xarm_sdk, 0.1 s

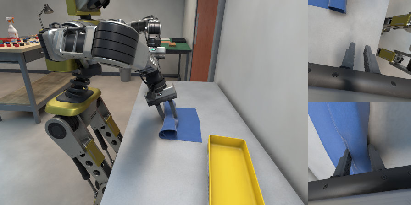R 399 -114 875, 37 4 -93, -93 -9 -37, 36. L 297 101 980, 4 -37 -93, -100 -10 0, 20. Base. Camera 440 -784 1241, -14 90 -42, 99 16 2
right.set_servo_cartesian([398.6, -114.0, 874.7, -158.3, 0.2, -84.5])
right.set_gripper_position(277)
left.set_servo_cartesian([296.5, 101.1, 980.3, -179.8, -22.1, -84.5])
left.set_gripper_position(151)
base.move(0.0, 0.0, 0.0)

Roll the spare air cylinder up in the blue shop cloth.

right.set_servo_cartesian([399.8, -114.4, 879.0, -164.4, 0.1, -84.5])
right.set_gripper_position(204)
left.set_servo_cartesian([296.4, 101.0, 980.2, -179.8, -22.1, -84.5])
base.move(-0.2, 0.0, 0.0)
